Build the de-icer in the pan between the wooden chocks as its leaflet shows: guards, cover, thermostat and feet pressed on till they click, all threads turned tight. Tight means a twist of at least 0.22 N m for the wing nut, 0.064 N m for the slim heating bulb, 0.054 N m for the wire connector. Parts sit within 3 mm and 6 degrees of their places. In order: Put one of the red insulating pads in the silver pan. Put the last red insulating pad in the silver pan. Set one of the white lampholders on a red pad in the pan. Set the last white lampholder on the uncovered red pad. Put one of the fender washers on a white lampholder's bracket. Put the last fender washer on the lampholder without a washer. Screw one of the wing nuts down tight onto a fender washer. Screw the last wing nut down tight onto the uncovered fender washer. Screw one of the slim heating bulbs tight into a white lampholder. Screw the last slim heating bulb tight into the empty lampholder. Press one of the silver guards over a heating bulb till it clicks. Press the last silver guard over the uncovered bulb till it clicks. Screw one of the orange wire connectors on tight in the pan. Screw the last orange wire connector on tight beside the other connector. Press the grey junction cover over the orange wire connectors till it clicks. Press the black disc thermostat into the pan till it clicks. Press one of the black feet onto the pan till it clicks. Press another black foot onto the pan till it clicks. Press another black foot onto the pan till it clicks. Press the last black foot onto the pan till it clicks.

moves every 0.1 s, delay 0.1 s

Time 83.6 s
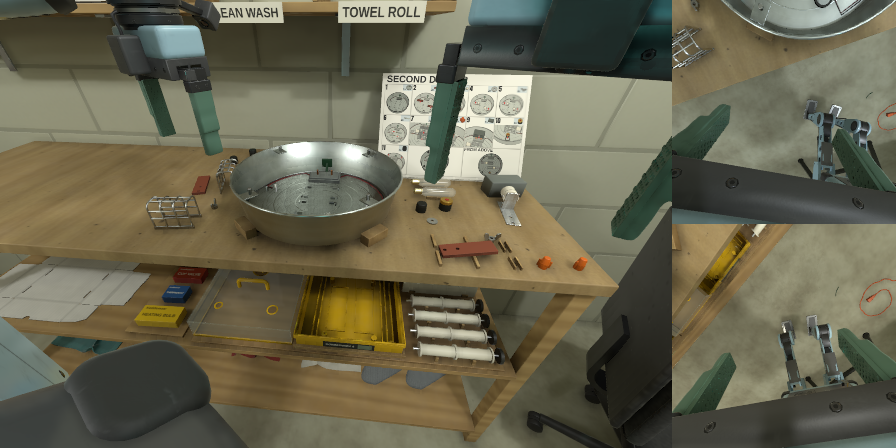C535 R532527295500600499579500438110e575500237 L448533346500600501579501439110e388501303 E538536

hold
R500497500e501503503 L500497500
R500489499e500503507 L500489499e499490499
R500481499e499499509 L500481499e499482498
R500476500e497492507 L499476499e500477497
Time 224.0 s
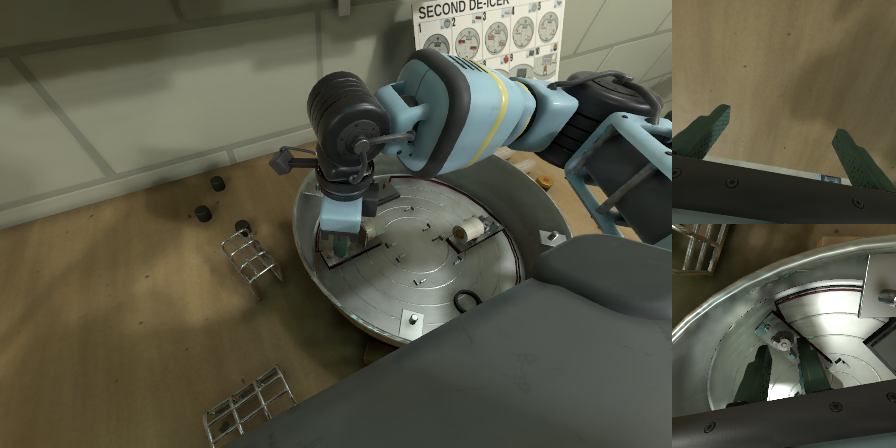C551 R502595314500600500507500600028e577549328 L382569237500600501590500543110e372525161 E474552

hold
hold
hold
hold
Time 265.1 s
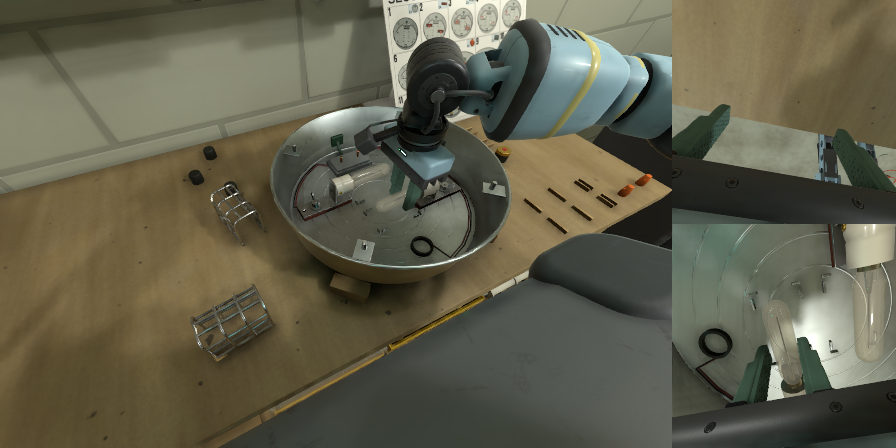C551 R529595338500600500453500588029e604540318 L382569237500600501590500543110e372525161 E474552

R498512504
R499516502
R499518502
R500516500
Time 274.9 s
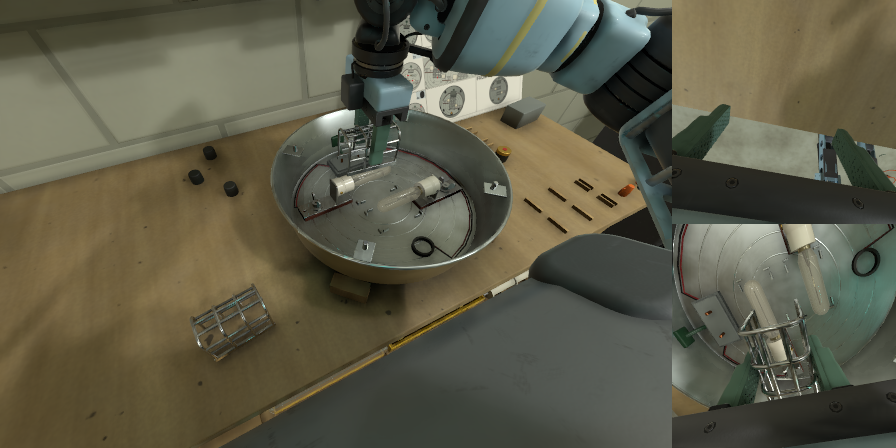C551 R514575348500600499538499408049e586534326 L382569237500600501590500543110e372525161 E474552

R508541515501494500500e506515499
R502543506e504514499
R500536502
R499521500
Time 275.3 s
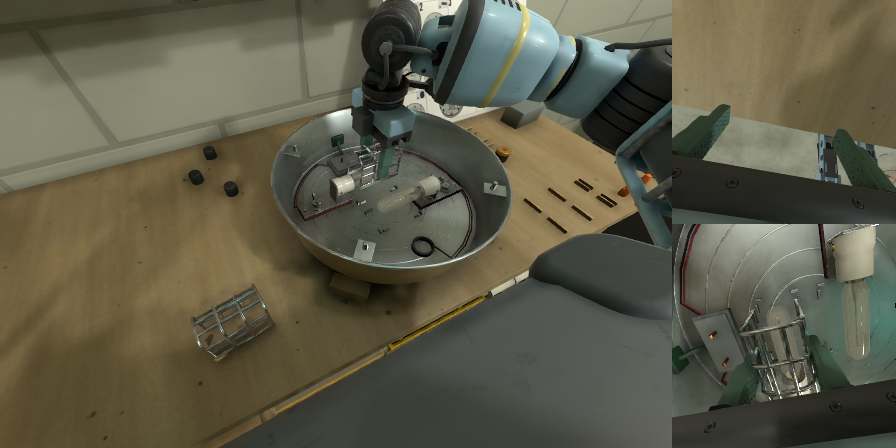C551 R517593355500600500546500411049e589542325 L382569237500600501590500543110e372525161 E474552

hold
hold
hold
hold
R501503500499500500500
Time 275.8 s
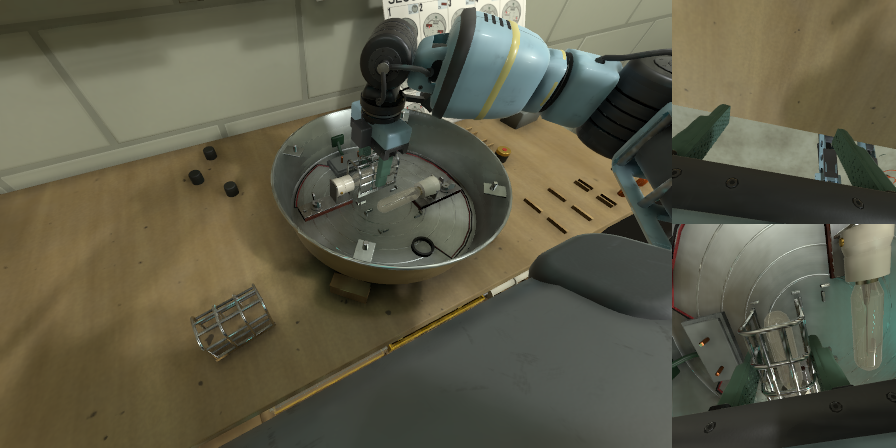C551 R517595355500600500546500411049e589543325 L382569237500600500590500543110e372525161 E474552

R502506500
R502505500
R501503500
R500504500
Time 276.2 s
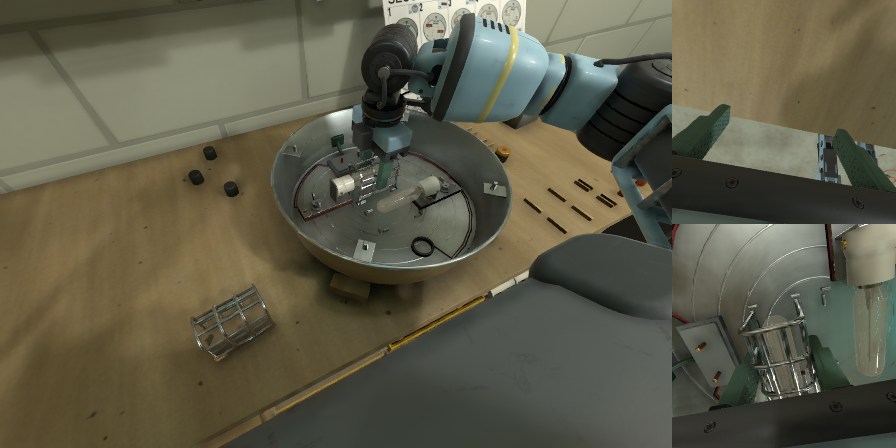C551 R518597355500600499546499411049e589544325 L382569237500600500590500543110e372525161 E474552

R500505500
R500504500
R500503500
hold
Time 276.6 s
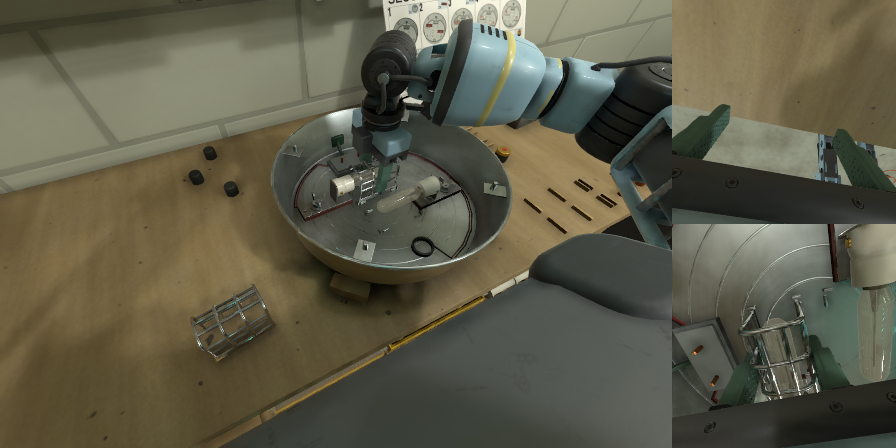C551 R518599355500600499546499411049e589545325 L382569237500600500590500543110e372525161 E474552

hold
R500504500
R500508499
R500511500
R500514500
R500514500
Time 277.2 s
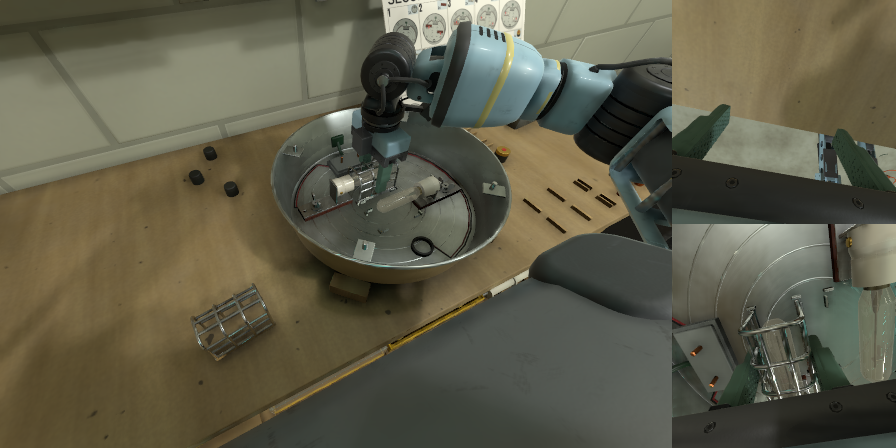C551 R518599355500600500546500411049e589545326 L382569237500600501590500543110e372525161 E474552

hold
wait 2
R500509499
R500504499
R500500499
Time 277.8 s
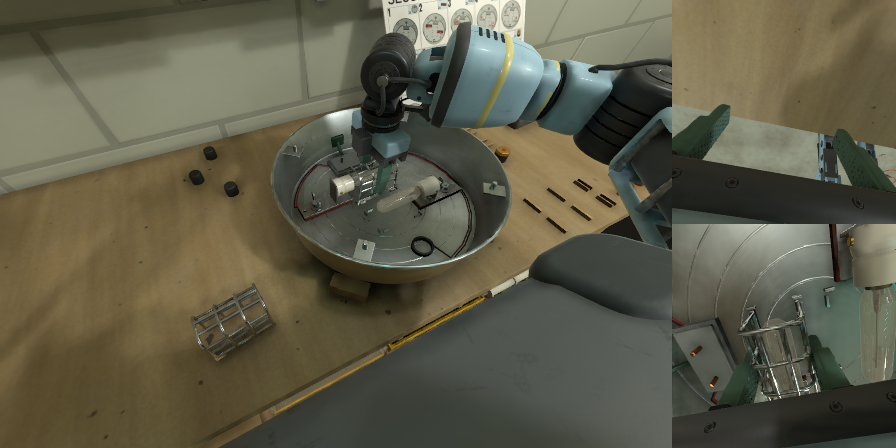C551 R518599355500600499546500411049e589545325 L382569237500600501590500543110e372525161 E474552

R500497499
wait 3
R500497499499500500510
R500497499499500500509
hold
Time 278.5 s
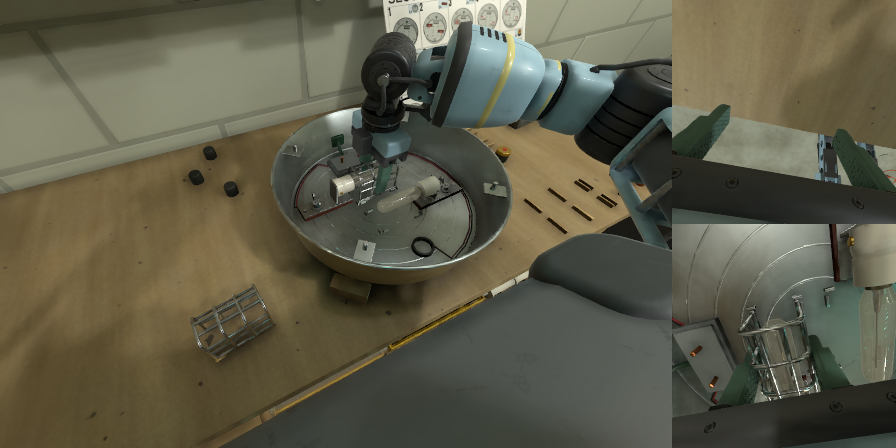C551 R518599355500600499546499411049e589545325 L382569237500600500590500543110e372525161 E474552

hold
hold
hold
hold
hold
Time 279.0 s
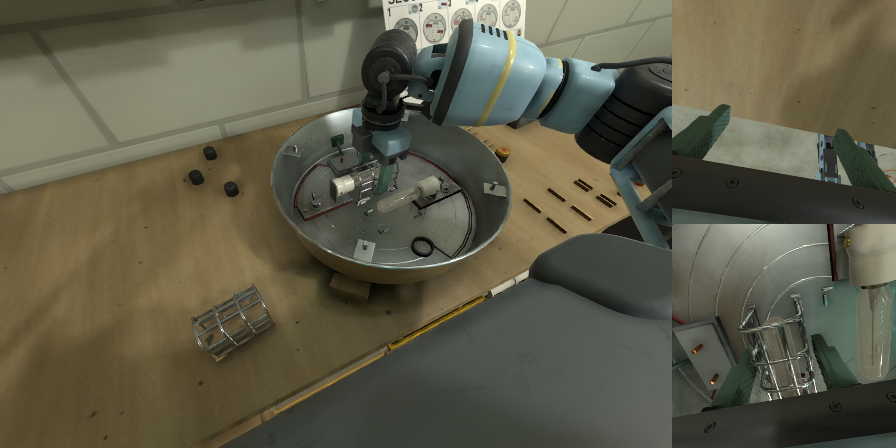C551 R518598355500600499546499411058e589545325 L382569237500600501590500543110e372525161 E474552

R500490500
R500471500
R498459497500500500510
R494458491
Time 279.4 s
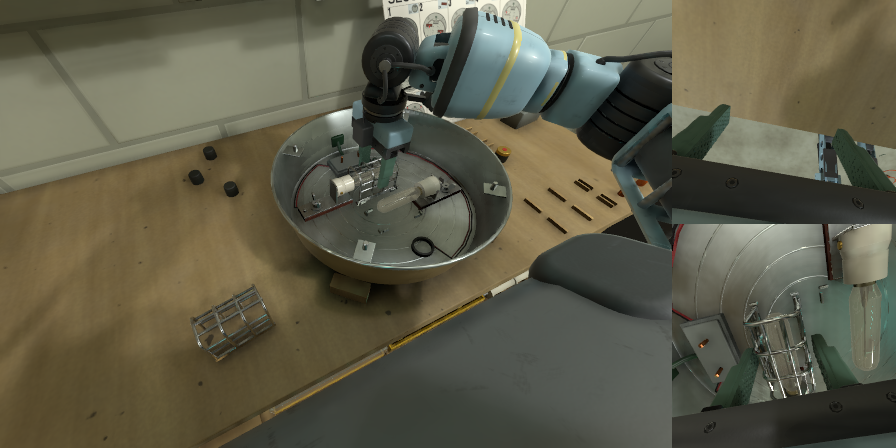C551 R518592355500600499546499411058e589543325 L382569237500600500590500543110e372525161 E474552

R485468480e492484502
R474483466501499500500e485489504
R467494456501498500500e480494505
R465497454500498500500e473495506
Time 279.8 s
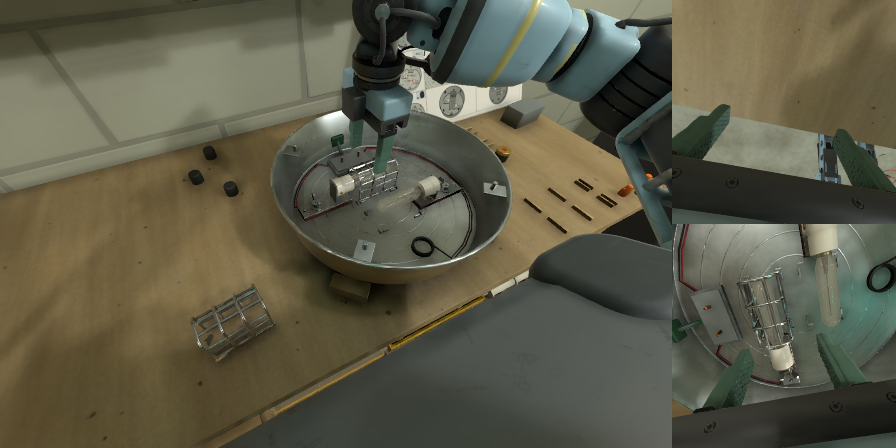C551 R509578343500600500547500412068e582536327 L382569237500600500590500543110e372525161 E474552

R464498453499498500500
R464498453499498500500
R464497453500498500500
R465499453500498500500
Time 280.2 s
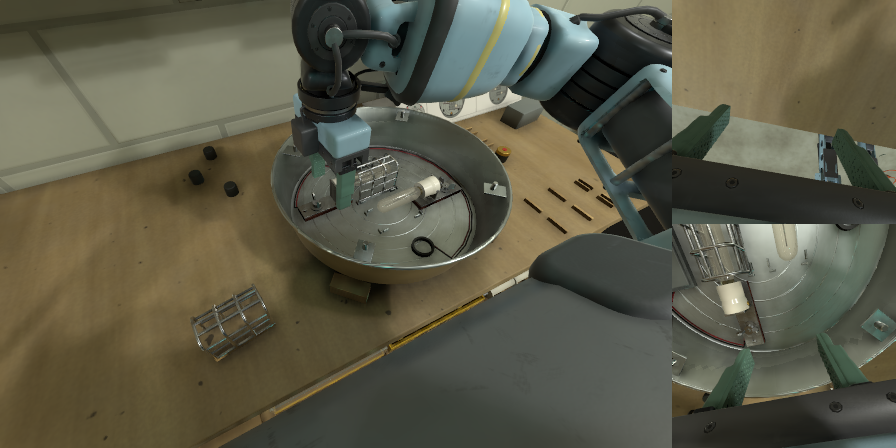C551 R495577325500600499550499413068e571535329 L382569237500600500590500543110e372525161 E474552

R465502453500498500500e456494499
R465505453500498500500
R465508453500498501500
R465511454500498501500
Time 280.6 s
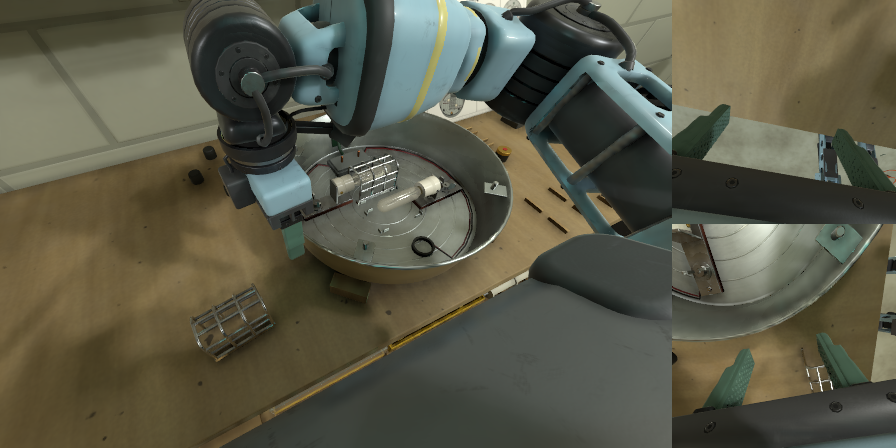C551 R477578301501600500553500415068e546532328 L382569237500600500590500543110e372525161 E474552

R468514459
R474516466499499500500
R483513478
R493506490
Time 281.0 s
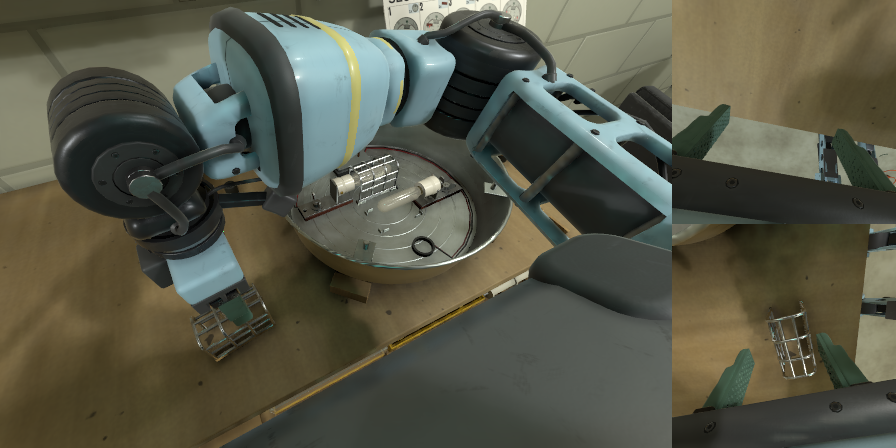C551 R466584286501600500554500416068e532534324 L382569237500600500590500543110e372525161 E474552

hold
hold
hold
hold
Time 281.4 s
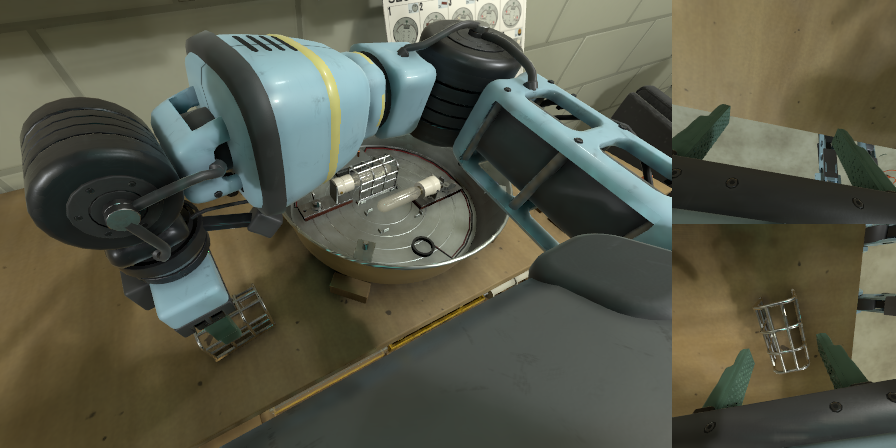C551 R464585283500600500554500416068e530535323 L382569237500600500590500543110e372525161 E474552

R502502501
R503505502501499500500
R503511502
R501518501
R500522500
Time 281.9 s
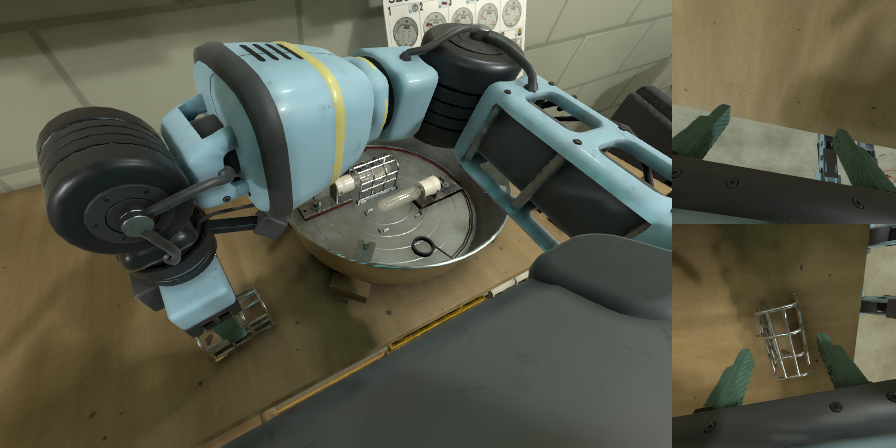C551 R465588284500600501555500416068e530536324 L382569237500600500590500543110e372525161 E474552

R500521499
R500517500
R500514500
R499509500
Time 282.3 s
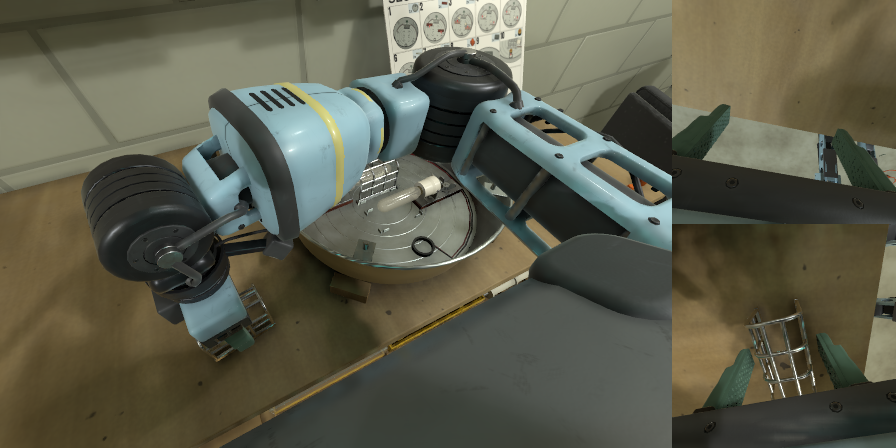C551 R465597284500600501555500416068e530541324 L382569237500600501590500543110e372525161 E474552

R499506500
R500503500
R501502500500500500460
R500501500500500500460
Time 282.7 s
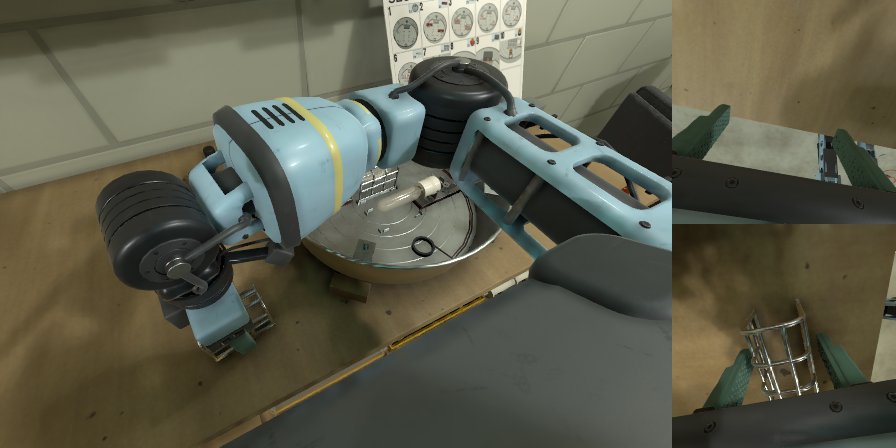C551 R465600284500600501555500416068e530543324 L382569237500600500590500543110e372525161 E474552

R500500500500500500460
hold
R500500500500500500460
R500500500500500500460
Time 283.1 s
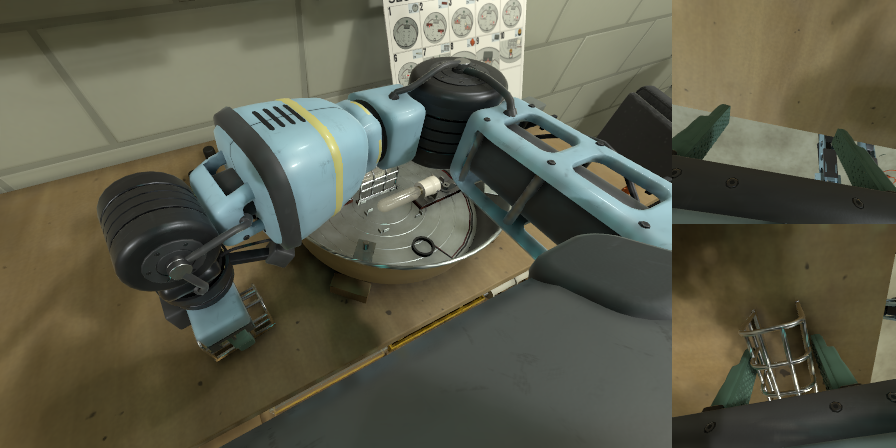C551 R465600284500600501555500416050e530543324 L382569237500600500590500543110e372525161 E474552

R500500500500500500490
R500500500500500500490
R500500500500500500490
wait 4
R507482506e510487504
R515464512e520476507
R521456518500501500500
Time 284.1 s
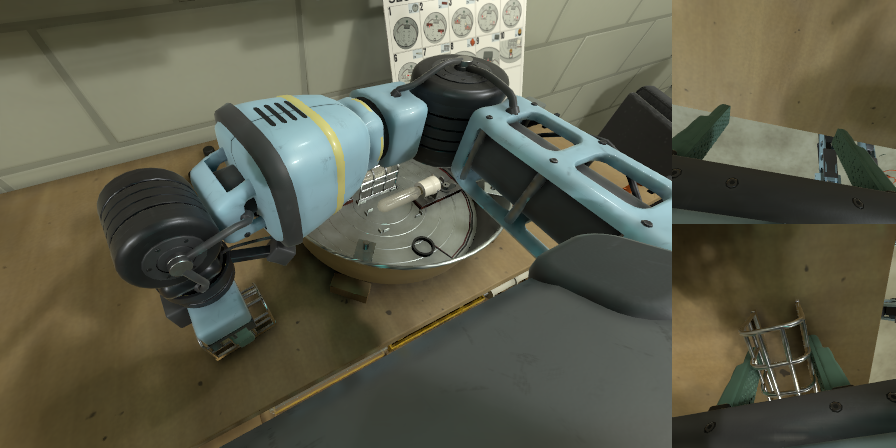C551 R467594286500600501555501416049e535538325 L382569237500600501590500543110e372525161 E474552

R525455521
R527454523500501500500
R529458524500502500500
R533474528
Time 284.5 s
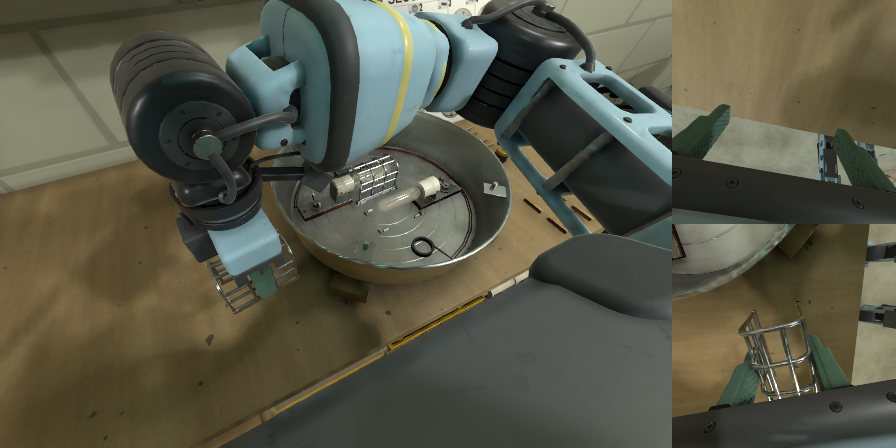C551 R476577294499600501554501416049e545531328 L382569237500600500590500543110e372525161 E474552

R538490533500502499500
R542500536
R544505538500502499500e552506498
R544509538500503499500
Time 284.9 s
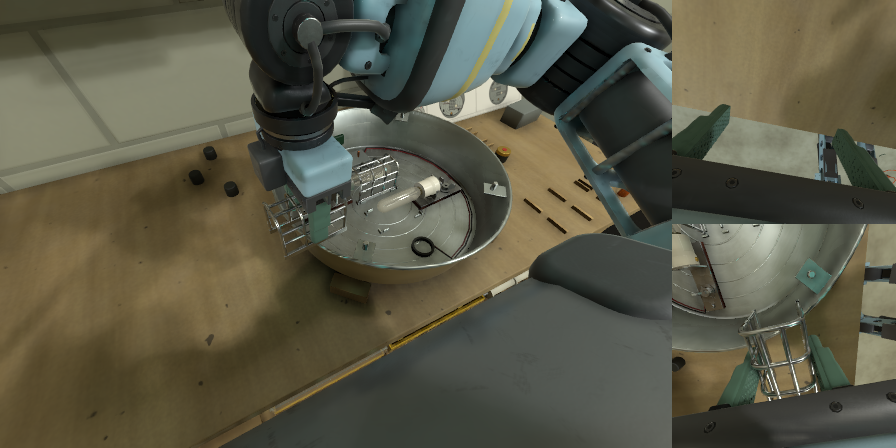C551 R493570308500600500552500414049e566530329 L382569237500600501590500543110e372525161 E474552

R543512537
R542518536500502500500
R541523535500502500500
R537529532501502500500
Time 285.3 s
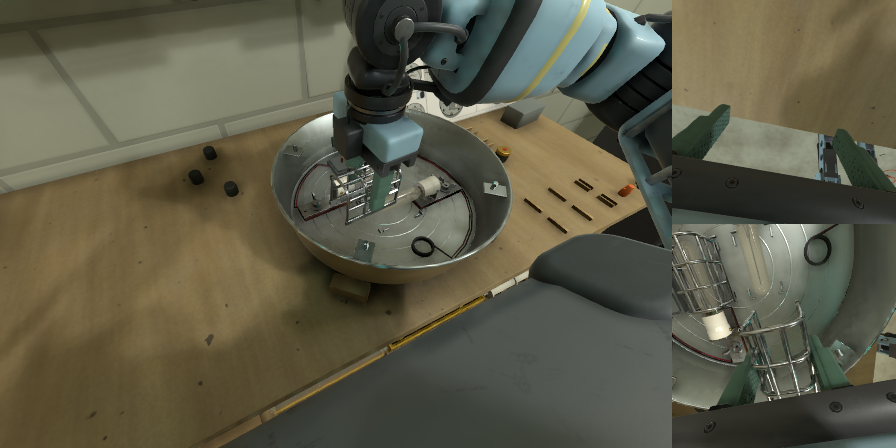C551 R512576324500600499549500413049e588535325 L382569237500600501590500543110e372525161 E474552

R531533527
R521534519500501499500e519511491
R512531511e512508494
R506518505
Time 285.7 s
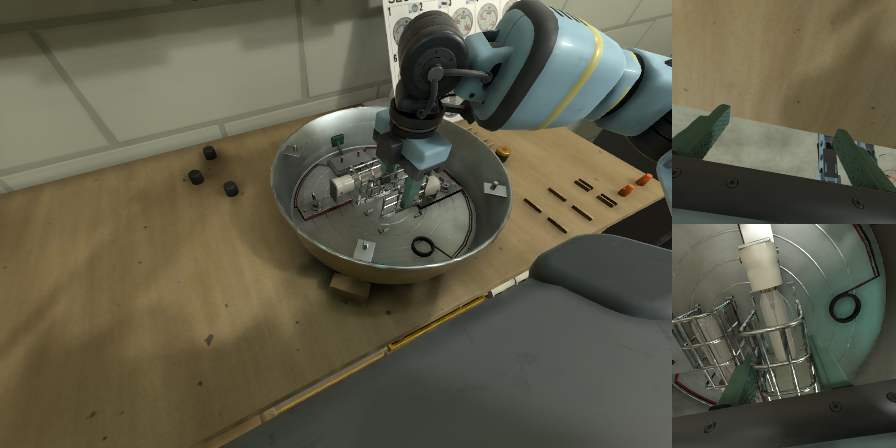C551 R526590336500600499547499412049e601542320 L382569237500600501590500543110e372525161 E474552

hold
R500500500
hold
R499500500
R499503500501500500500
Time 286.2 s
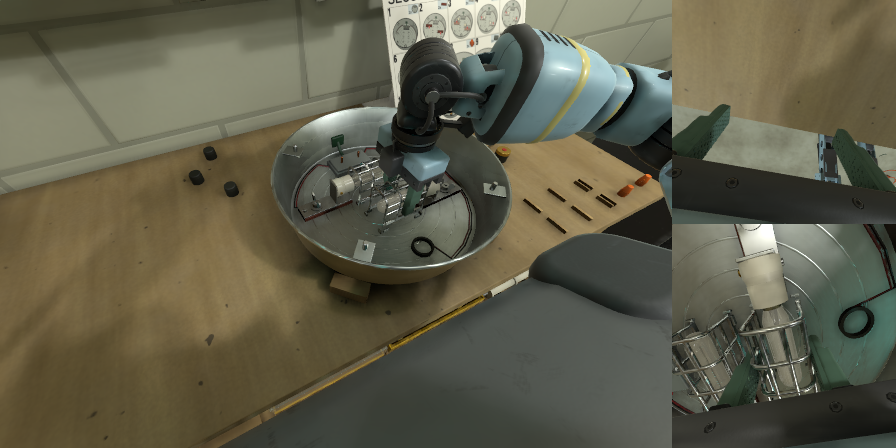C551 R527595337500600500547500412049e602544319 L382569237500600500590500543110e372525161 E474552

R499505501501500501500
R500505501
R500504500
R500504500
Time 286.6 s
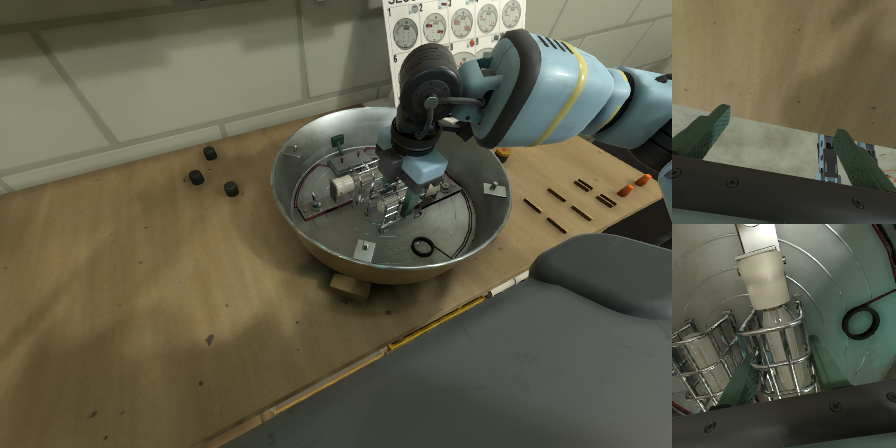C551 R527597337499600501547501412049e603545319 L382569237500600500590500543110e372525161 E474552

R500504500
R500504500
R500503500
hold
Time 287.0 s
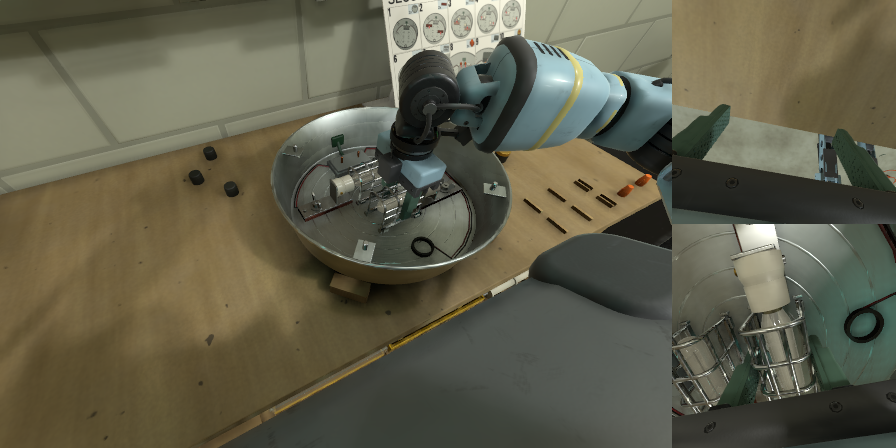C551 R527599337500600500547501412049e603545319 L382569237500600500590500543110e372525161 E474552

hold
R500504500
R500507500
R500511500
R500514500
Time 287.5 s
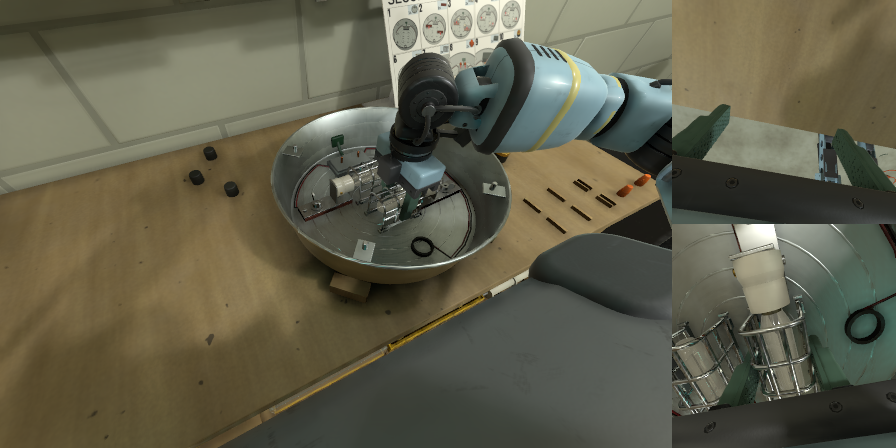C551 R527599338500600501547501412049e602546320 L382570237500600501590500543110e372525162 E474552

hold
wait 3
R499508500
R499504500
R499500500
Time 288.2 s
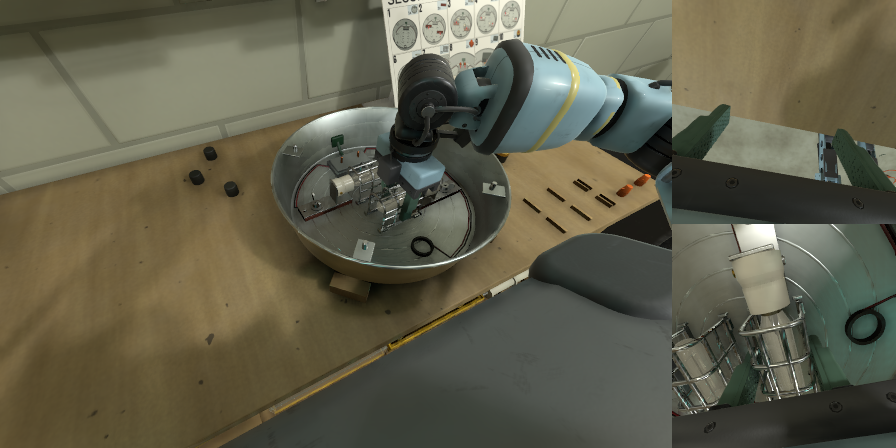C551 R527599338500600501547501411049e602546319 L382570237500600501590500543110e372525161 E474552

R500497500
R499496500
hold
hold
R500496500500499500510
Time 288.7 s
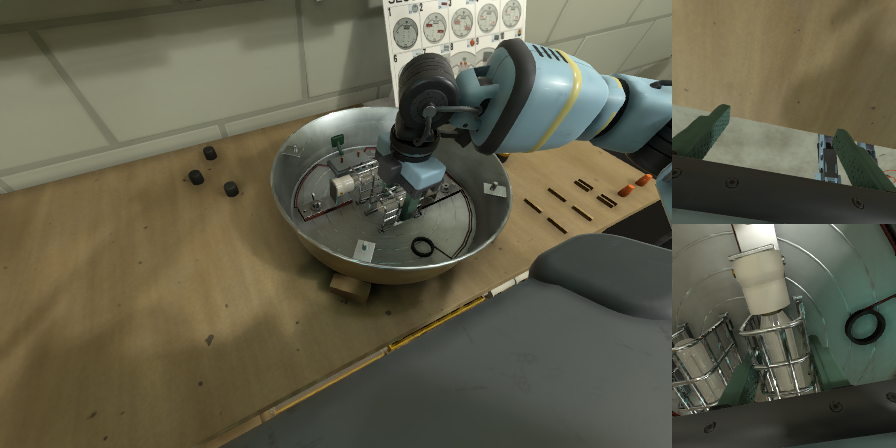C551 R527599337500600501546501411049e603546319 L382569237500600500590500543110e372525161 E474552

R500496500500499500509
hold
R500501499
R500491500
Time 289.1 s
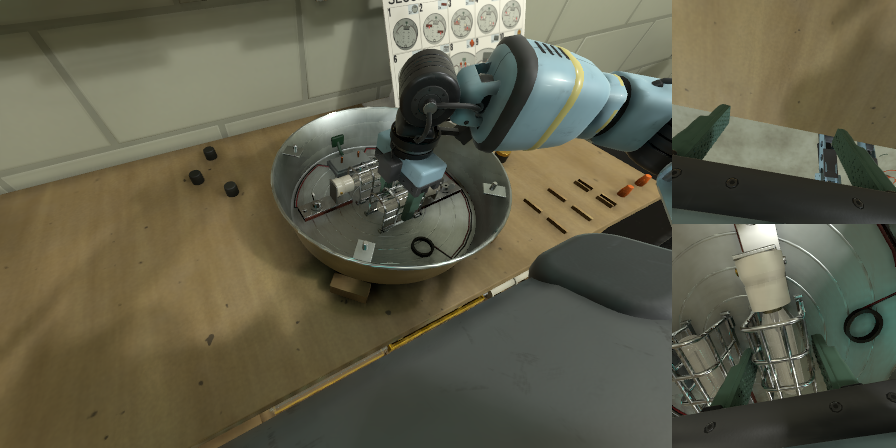C551 R527598337499600501547501412058e603545319 L382569237500600501590500543110e372525161 E474552

R500472500
R501455499
R502448499e498479501
R512455501500500500474e506481496
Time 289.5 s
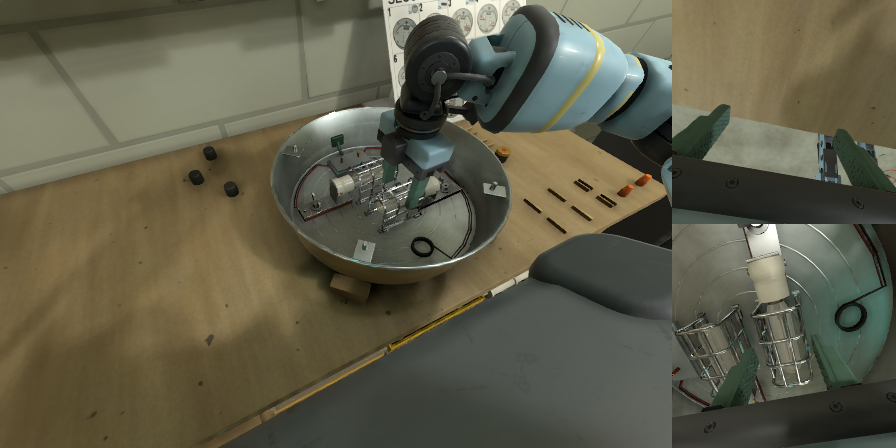C551 R527587337499600501547501412058e602542319 L382569237500600500590500543110e372525161 E474552

R528473503e519490488
R543490505
R553501506500501499500
R558505506
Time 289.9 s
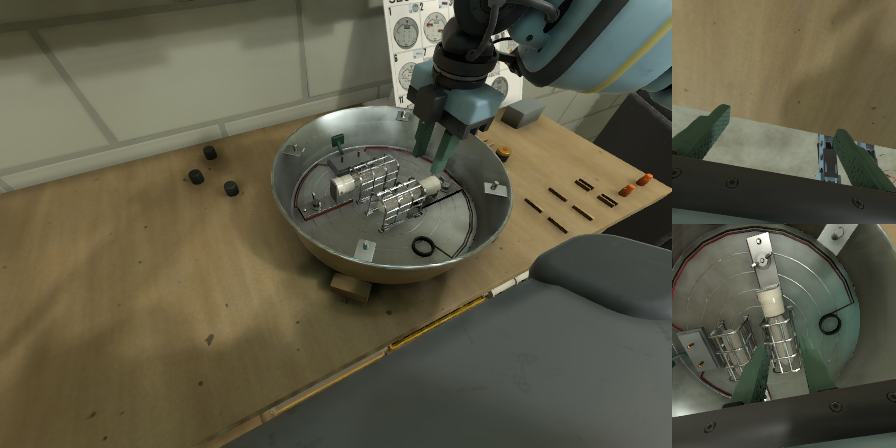C551 R541573339499600501547501412032e615537311 L382569237500600501590500543110e372525161 E474552

R559506507
R558505507
R558505507
R559506507499501499500
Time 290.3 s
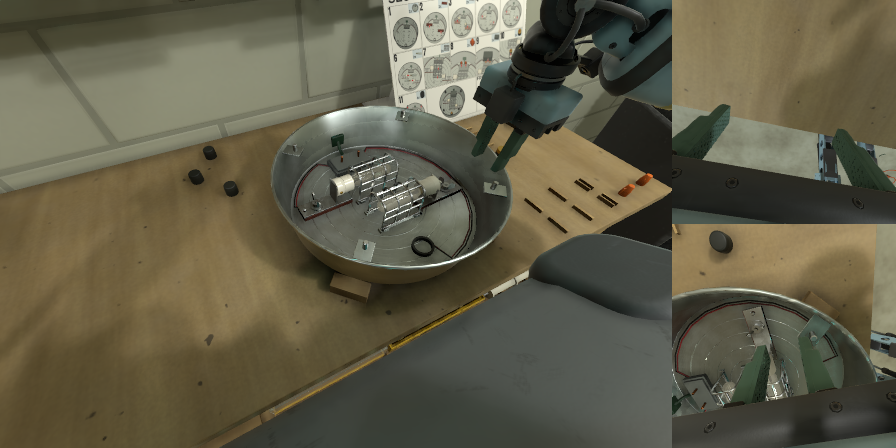C551 R567575341499600501547501412032e630540295 L382569237500600501590500543110e372525161 E474552

R558508507
R558510506
R557511506
R557513507
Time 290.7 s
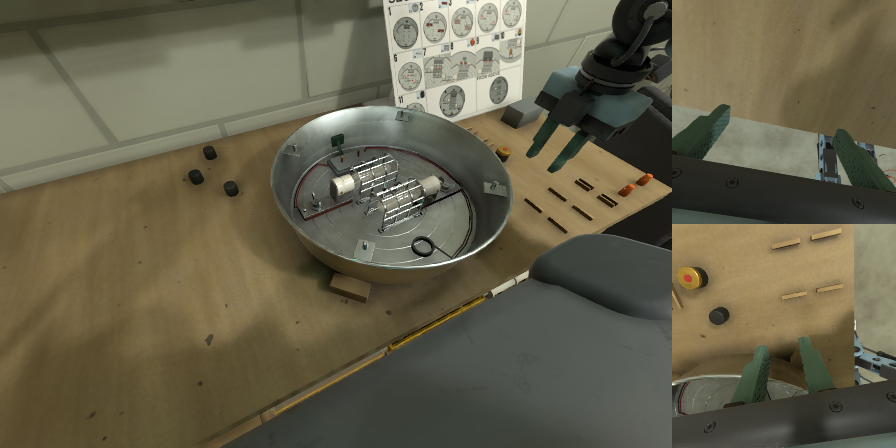C551 R590578344500600500546500411032e636540284 L382569237500600501590500543110e372525161 E474552

R557513507500501500500e509503480
R557513506e507504483
R557513507e505502487
R557513507e503500492
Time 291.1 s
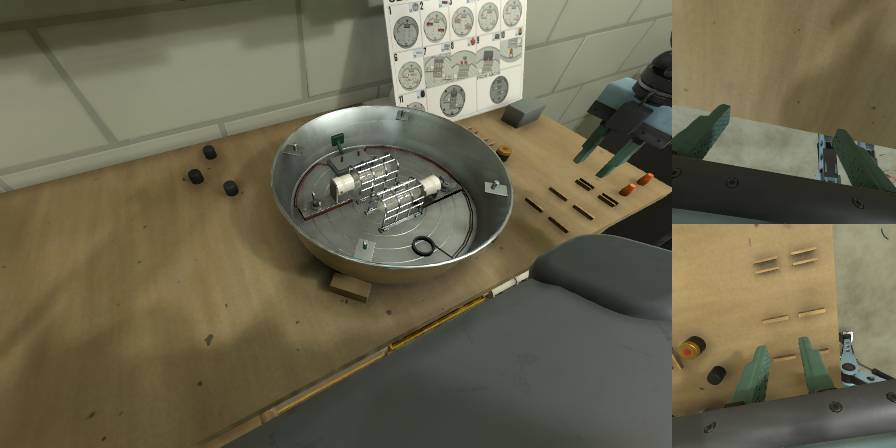C551 R619585347499600500545500411032e641541273 L382569237500600501590500543110e372525161 E474552

R557513507500501499500e501501497
R551514506
R541515505
R527512504
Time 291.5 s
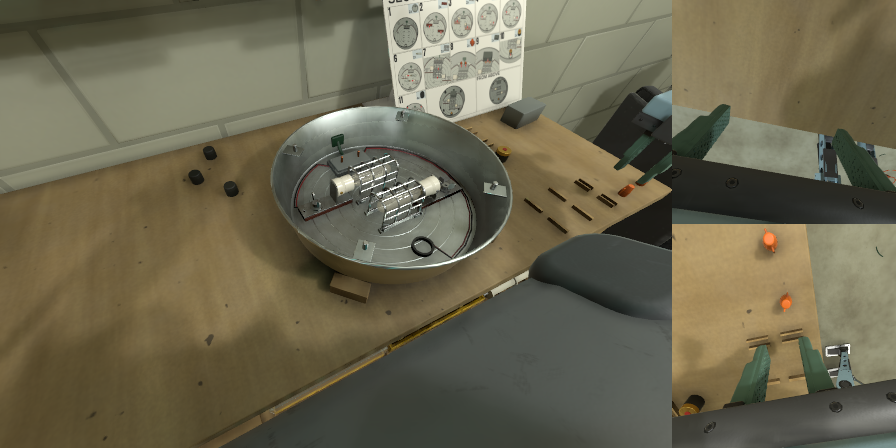C551 R643591349499600500544500410032e641541273 L382569237500600501590500543110e372525161 E474552

R511506502
R501501501
hold
hold
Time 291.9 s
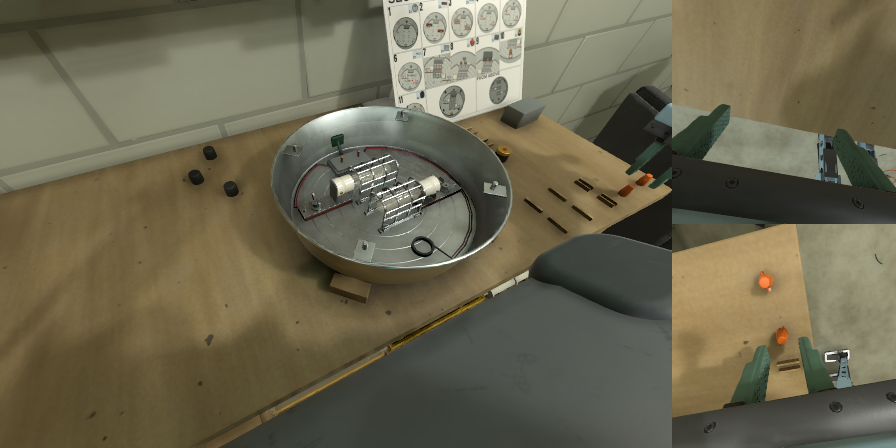C551 R648594350500600500544500410032e641541273 L382569237500600501590500543110e372525161 E474552

hold
hold
R500500501
hold
R499500501
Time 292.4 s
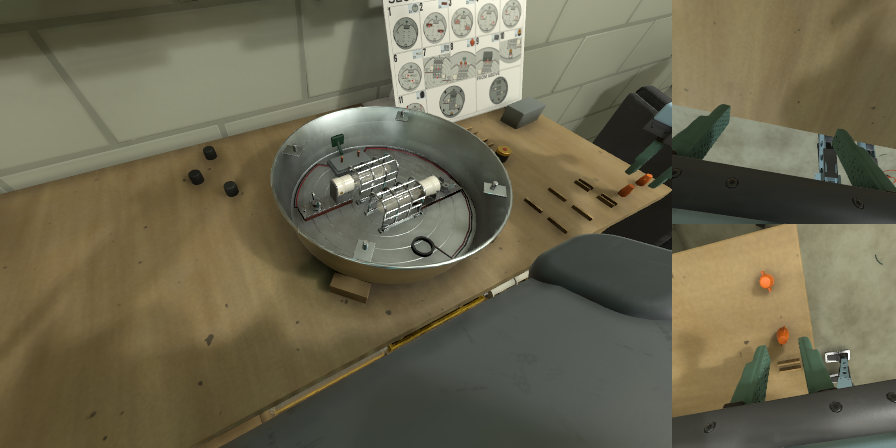C551 R648594350500600500544500410032e640541273 L382569237500600500590500543110e372525161 E474552

hold
hold
R501510500500499500500
R502519501500498500500
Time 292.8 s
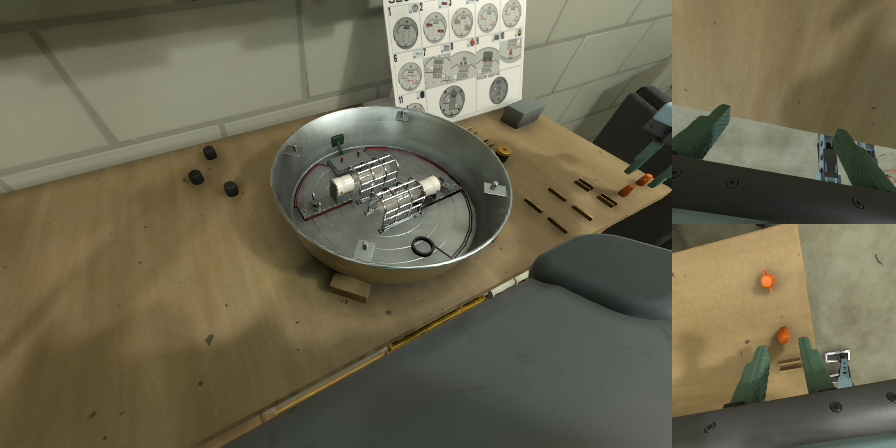C551 R647594351500600500545500410032e640541274 L382569237500600500590500543110e372525161 E474552

R502521501
R500517500
R500512500
R500507500
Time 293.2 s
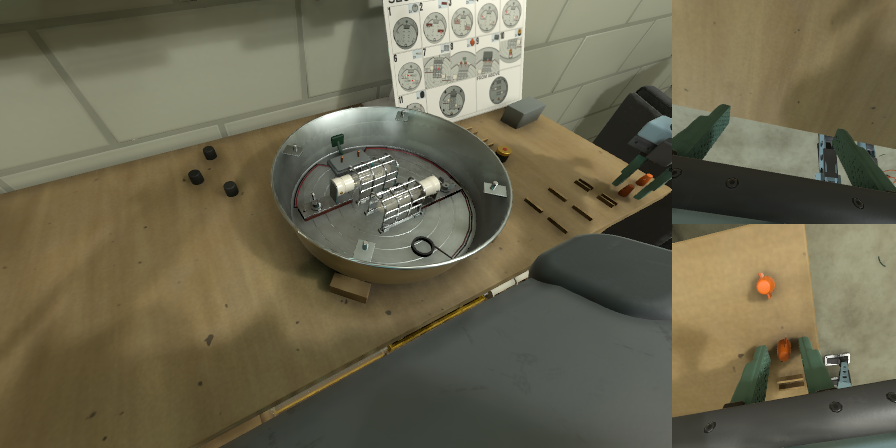C551 R648602350500600500546500411032e640541274 L382569237500600500590500543110e372525161 E474552

R500504500
R500502500500500500468
hold
hold
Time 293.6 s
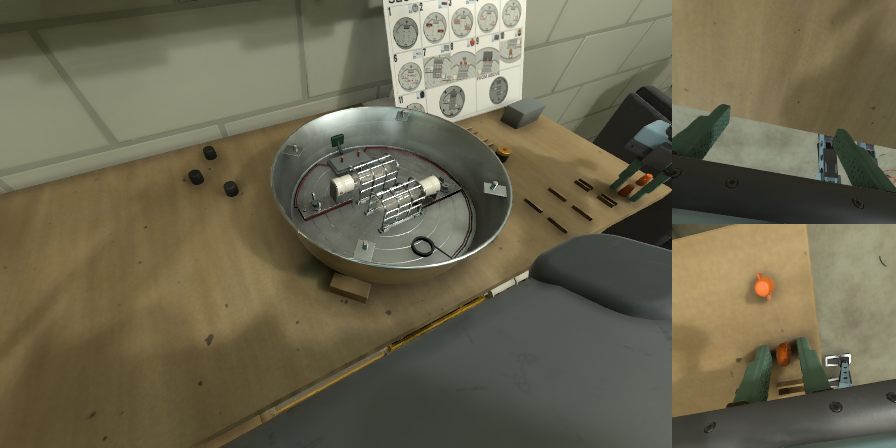C551 R648604351500600500546500411021e640541274 L382569237500600500590500543110e372525161 E474552

hold
hold
hold
R482488503500496500500
R462477507500492500500
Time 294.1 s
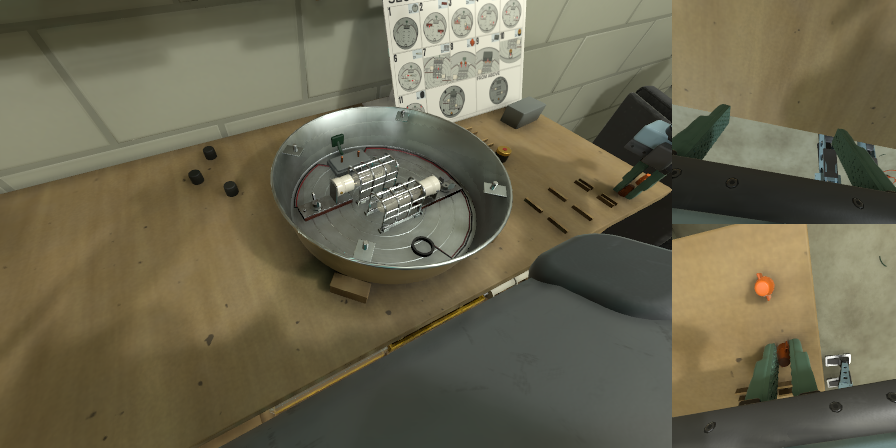C551 R647603351500600500546500411014e640541274 L382569237500600500590500543110e372525161 E474552

R450475509500487499500
R444478510500483500500
R442480511500481500500
R441480511500480501500
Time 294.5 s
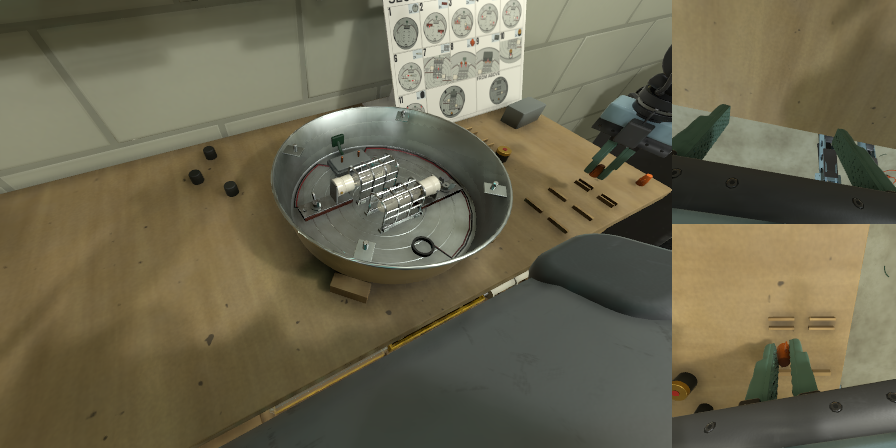C551 R624593355501600500565500424014e639541278 L382569237500600500590500543110e372525161 E474552

R441480511500480501500
R441480511500480500500
R441480511500480500500
R441480511500480500500e476495534 Le500501500
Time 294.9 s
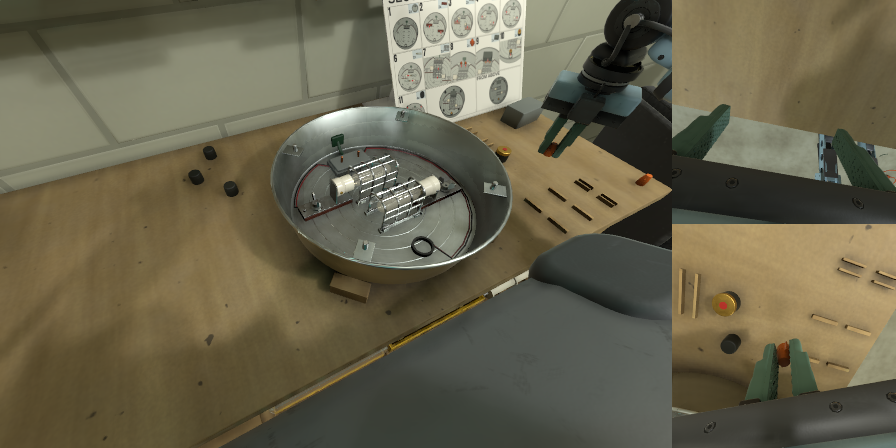C551 R595583361500600500587500451014e631541293 L382569237500600500590500543110e372525161 E474552

R441482511500480500500
R441483512500480500500
R440492512499480500500
R439499511500479500500
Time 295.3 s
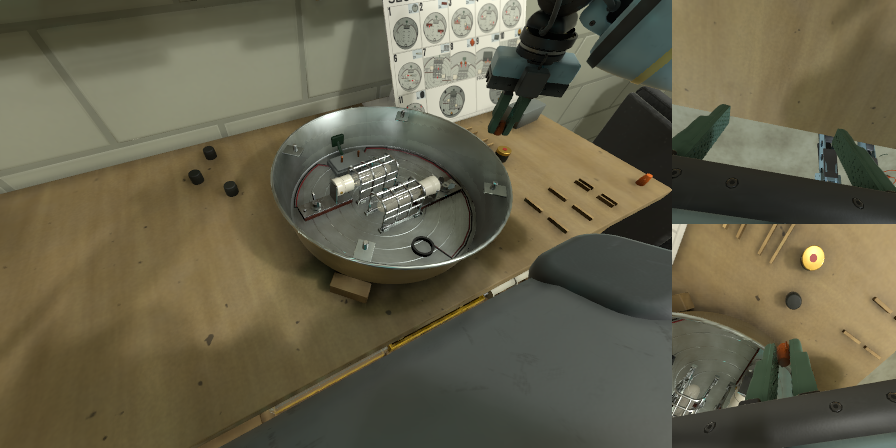C551 R572576365500600500597500476014e621539305 L382569237500600500590500543110e372525161 E474552

R439508511500479501500
R440514511500480501500e461499526
R441519511500480500500
R441520512501480500500
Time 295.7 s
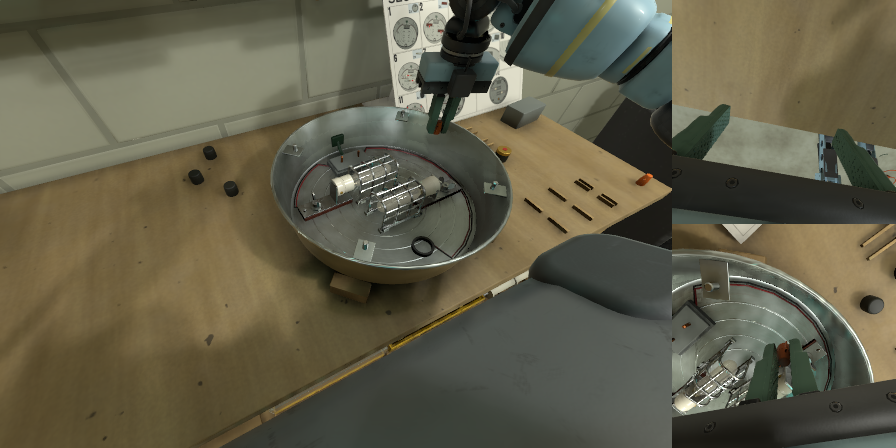C551 R545580370500600499600500508014e604538318 L382569237500600500590500543110e372525161 E474552

R442522511501481500500
R444521511501482500500
R451520509500486500500
R462517507500492501500
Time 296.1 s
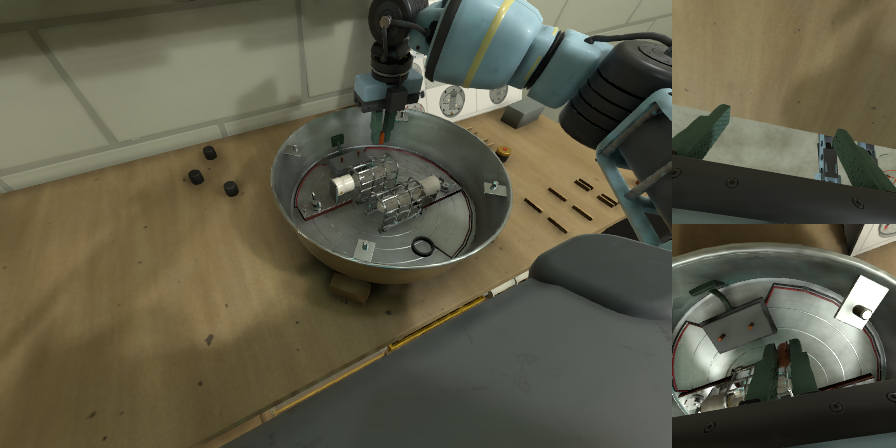C551 R520590375501600499594500535014e583541327 L382569237500600500590500543110e372525161 E474552

R480510504501496501500
hold
hold
hold
